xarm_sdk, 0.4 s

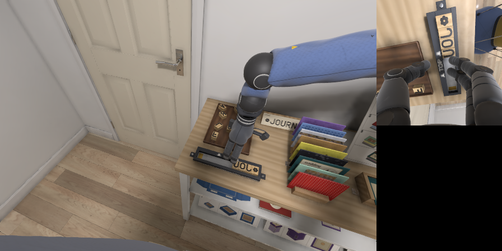R 577 36 70, -1 0 -100, -99 16 1, 40, tips 0 -32 176, 15 31 178, -15 30 178. Base. Camera 128 30 664, 61 29 -73, 43 -90 0
arm.set_servo_cartesian([576.8, 36.5, 70.0, 179.6, 0.0, -99.3])
arm.set_gripper_position(226)
arm.move_thumb(0.0, -32.3, 176.4)
arm.move_index(15.2, 31.0, 177.9)
arm.move_middle(-15.2, 30.1, 177.6)
base.move(0.0, 0.0, 0.0)

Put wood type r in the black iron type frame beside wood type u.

arm.set_servo_cartesian([681.0, 93.6, 71.6, 179.7, 0.1, -83.2])
arm.set_gripper_position(232)
arm.move_thumb(0.0, -32.6, 176.4)
arm.move_index(15.2, 31.0, 177.7)
arm.move_middle(-15.2, 30.9, 177.7)
base.move(0.0, -0.1, 0.0)
